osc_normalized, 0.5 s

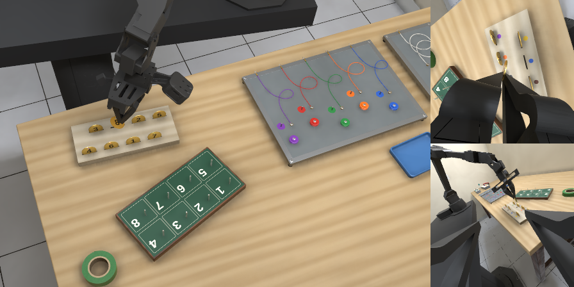R 311 -180 187, 28 94 -20, 95 -30 -10, 66. L 447 87 91, 19 -27 -94, -84 44 -30, 1. Camera 1064 86 960, -51 16 -84, 23 97 5

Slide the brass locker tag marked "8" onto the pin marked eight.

[0.000, 0.000, 0.000, 0.000, 0.000, 0.000, -1.00, 0.118, -0.010, 0.028, 0.241, -0.272, -0.436, 1.00]
